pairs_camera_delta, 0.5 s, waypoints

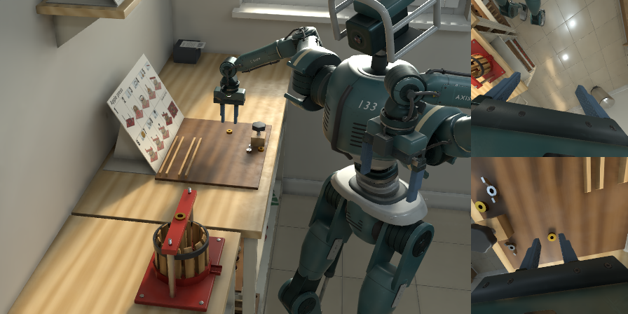R -23 -139 2298, -2 86 52, -99 -10 13, 36. L 302 48 1228, -1 85 52, 59 43 -69, 110. Base. Camera 1158, 1 -85 -52

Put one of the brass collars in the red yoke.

R: position x=+1 y=+19 z=+31 rotation rx=+0.4 ry=-0.1 rz=+0.0 | L: position x=+0 y=+1 z=+0 | base forward=+0 left=+0 turn_left=+0.0
